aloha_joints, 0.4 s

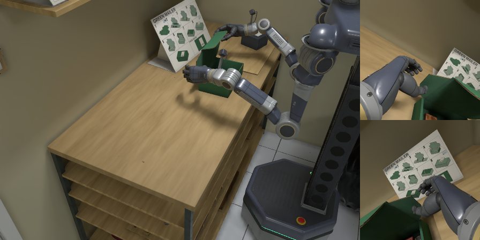R joints 9 14 12 102 44 -57 33, 583 -211 980, 51 78 -35, 84 -55 1, 45, tips 15 16 124, 21 77 125, 4 77 125, -12 78 122, -28 80 109. L joints 38 12 -35 107 34 -46 49, 573 140 981, 50 -78 -38, -85 -52 -6, 45, tips 15 -17 124, 21 -77 125, 4 -77 125, -13 -78 121, -28 -80 109. Torso joints 566. Base. Camera 68 1361 1762, 33 -70 -64, -90 -43 0
[0.671, 0.208, -0.611, 1.862, 0.596, -0.801, 0.852, 0.47, 0.015, -0.017, 0.124, 0.021, -0.077, 0.125, 0.004, -0.077, 0.125, -0.013, -0.078, 0.121, -0.028, -0.080, 0.109, 0.154, 0.251, 0.217, 1.773, 0.774, -0.997, 0.575, 0.47, 0.015, 0.016, 0.124, 0.021, 0.077, 0.125, 0.004, 0.077, 0.125, -0.012, 0.078, 0.122, -0.028, 0.080, 0.109, 0.566, 0.000, 0.000, 0.000]

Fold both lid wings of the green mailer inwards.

[0.630, 0.219, -0.600, 1.852, 0.516, -0.786, 1.000, 0.47, 0.015, -0.017, 0.124, 0.021, -0.078, 0.126, 0.004, -0.077, 0.125, -0.012, -0.078, 0.122, -0.028, -0.080, 0.109, 0.154, 0.253, 0.217, 1.772, 0.774, -1.000, 0.577, 0.47, 0.015, 0.016, 0.124, 0.021, 0.077, 0.125, 0.004, 0.076, 0.125, -0.012, 0.077, 0.122, -0.028, 0.080, 0.109, 0.566, 0.000, 0.000, 0.000]
